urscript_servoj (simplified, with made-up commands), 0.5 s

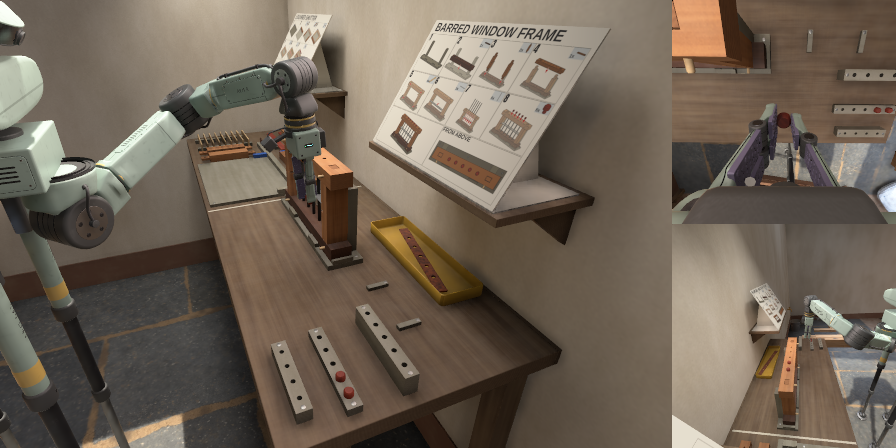R joints -44 113 71 98 -112 -102 -60, 700 -80 256, 8 0 -100, 0 -100 0, 17. Torso joints 609. Base. Camera 444 -871 622, 33 81 -48, 93 -38 0
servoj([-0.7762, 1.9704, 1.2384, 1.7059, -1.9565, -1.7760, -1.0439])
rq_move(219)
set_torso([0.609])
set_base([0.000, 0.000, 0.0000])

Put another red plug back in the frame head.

servoj([-0.9169, 1.9867, 1.1718, 1.5018, -1.9271, -1.8965, -0.7353])
rq_move(232)
set_base([0.000, 0.000, 0.0001])
